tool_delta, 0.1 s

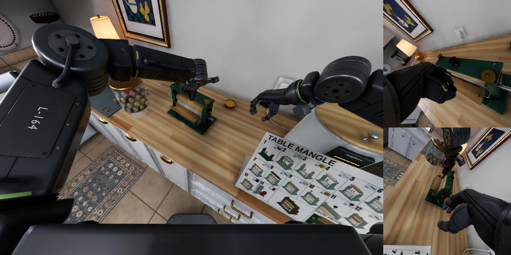R 231 320 303, 0 100 0, -58 0 82, 26, tips 13 20 104, 20 59 105, 5 59 106, -8 34 55, -18 33 50. L -2 393 491, 2 100 3, 35 2 -94, 11, tips 13 -25 105, 21 -49 106, 5 -49 105, -8 -36 47, -18 -35 43. Base. Head 0 52. Camera 657, 0 79 61, 100 0 0

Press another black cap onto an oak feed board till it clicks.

R500500500500500500501t500499500r500500500l500500499 L491500555500500500489t502484495i497512495m500505498r500500500l500501500 B500500500
